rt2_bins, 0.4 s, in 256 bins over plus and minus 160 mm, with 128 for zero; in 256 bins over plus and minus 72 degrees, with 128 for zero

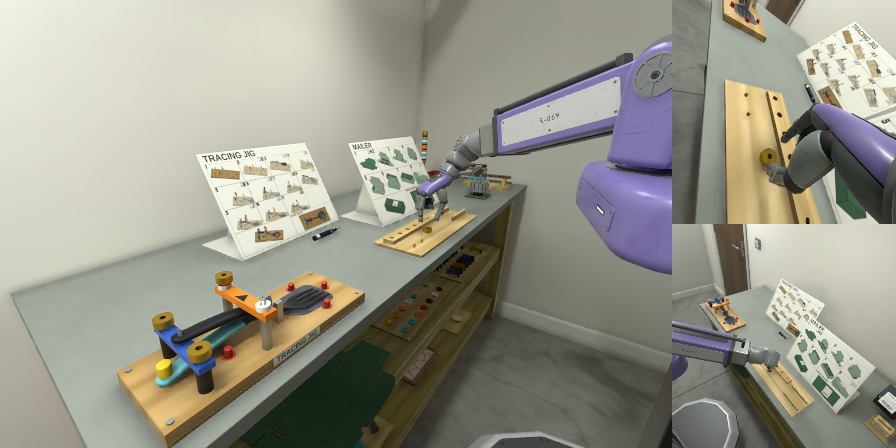R 459 -296 59, 0 0 -100, 79 61 0, 19, tips 15 21 122, 15 73 123, 6 36 87, -9 32 78, -19 32 71. Base. Camera 282 664 358, 43 -84 -32, -89 -46 -1

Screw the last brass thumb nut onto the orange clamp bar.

0 128 129 127 128 128 128 205 128 128 128 128 128 128 128 128 128 128 128 128 128 128 128 128 128 128
